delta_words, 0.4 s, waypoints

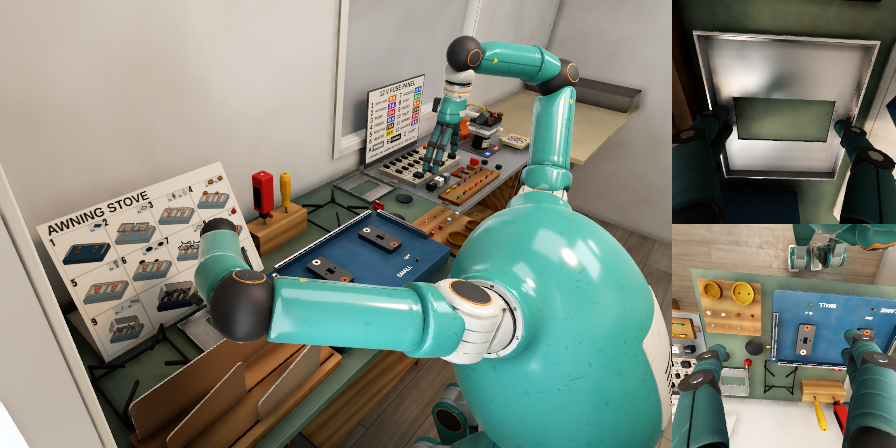R 277 430 961, 0 100 0, -56 0 -83, 126, tips 0 -75 146, 12 74 147, -12 74 147. L -204 732 696, -1 100 0, -74 -1 67, 116, tips 0 66 147, 12 -67 148, -12 -67 148. Base. Camera 752, 3 55 83, 100 -5 0

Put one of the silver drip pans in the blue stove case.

R right 0 L up 19 tipaway 0 open 10t500515494i500488495m500490496
